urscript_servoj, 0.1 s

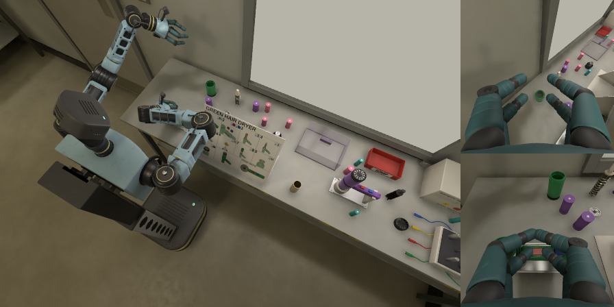R joints 83 2 -102 105 -147 93 16, 467 79 944, 75 1 -67, 1 -100 0, 0, tips 19 -7 125, 19 3 123, -19 14 130, -19 -13 131. L joints 81 18 -33 67 -115 81 -102, 681 84 1230, 56 -57 -60, -71 -71 0, 30, tips 19 23 131, 19 -23 131, -19 -23 131, -19 23 131. Torso joints 699. Base. Camera -41 -573 1997, 35 21 -91, 47 -88 -2
servoj([1.4534, 0.0433, -1.7784, 1.8245, -2.5585, 1.6218, 0.2839]) # right
rq_move(255) # right
set_thumb([0.019, -0.007, 0.125]) # right
set_index([0.019, 0.003, 0.123]) # right
set_middle([-0.019, 0.014, 0.130]) # right
set_ring([-0.019, -0.013, 0.131]) # right
servoj([1.4205, 0.3064, -0.5814, 1.1614, -2.0100, 1.4124, -1.7756]) # left
rq_move(187) # left
set_thumb([0.019, 0.023, 0.131]) # left
set_index([0.019, -0.023, 0.131]) # left
set_middle([-0.019, -0.023, 0.131]) # left
set_ring([-0.019, 0.023, 0.131]) # left
set_torso([0.699])
set_base([0.000, 0.000, 0.0000])

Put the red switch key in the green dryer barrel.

set_thumb([0.019, -0.005, 0.124]) # right
set_index([0.019, -0.002, 0.120]) # right
set_middle([-0.019, -0.010, 0.117]) # right
set_ring([-0.019, 0.011, 0.117]) # right
set_index([0.019, -0.024, 0.131]) # left
set_middle([-0.019, -0.024, 0.131]) # left
set_ring([-0.019, 0.024, 0.131]) # left
